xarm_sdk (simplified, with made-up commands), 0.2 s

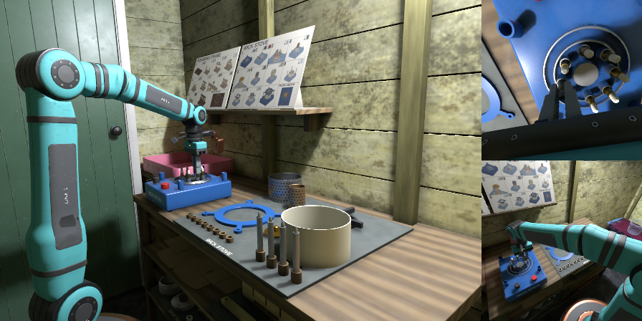R 590 243 125, 0 0 -100, 0 100 0, 11. Camera 25 -885 391, 56 81 -18, 82 -58 -4
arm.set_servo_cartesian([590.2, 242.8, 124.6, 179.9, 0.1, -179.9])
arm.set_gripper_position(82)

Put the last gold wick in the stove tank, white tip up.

arm.set_servo_cartesian([590.1, 243.0, 109.2, 179.9, 0.1, -179.9])
arm.set_gripper_position(58)
